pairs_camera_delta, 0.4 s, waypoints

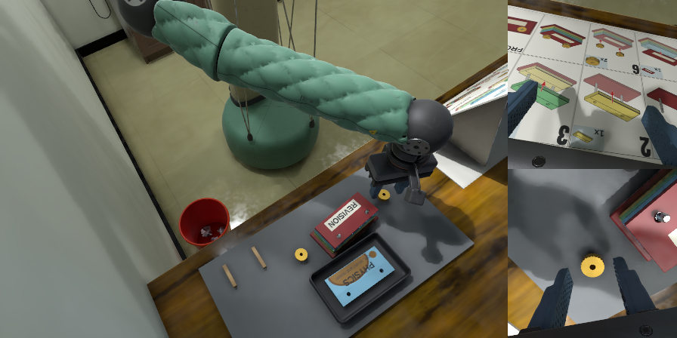R 284 45 665, 10 53 84, -98 19 0, 44. L 569 -279 595, 10 53 84, 86 -47 19, 110. Base. Camera 654, -10 -54 -84

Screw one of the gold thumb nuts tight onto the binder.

R: position x=+1 y=+10 z=+16 rotation rx=-0.9 ry=-3.3 rz=-5.7 | L: position x=+0 y=+0 z=+0 | base forward=+0 left=+0 turn_left=+0.0
